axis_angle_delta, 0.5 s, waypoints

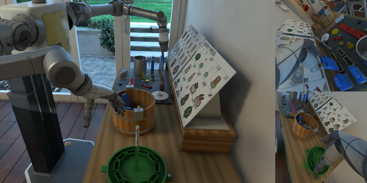R 462 -407 1056, 0 0 -100, 68 73 0, 104, tips 9 -10 133, 25 112 135, 6 113 135, -11 113 131. L 633 473 987, 14 2 -99, -12 99 0, 11, tips 15 -31 134, 16 -68 136, 7 -48 68, -11 -47 60. Base. Camera 653 -925 1463, -12 86 -50, 99 15 2

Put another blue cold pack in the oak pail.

right position: 0.0 0.0 0.0; thumb: 0.0 0.0 0.0; index: 0.0 0.0 0.0; middle: 0.0 0.0 0.0; ring: 0.0 0.0 0.0
left position: -0.2 -2.9 13.4; rotation: -0.02 0.53 0.85 0.7; gripper: 0.0; thumb: 0.1 -1.2 -0.3; index: 0.2 1.2 -0.4; middle: 0.0 0.0 0.0; ring: 0.0 0.0 0.0
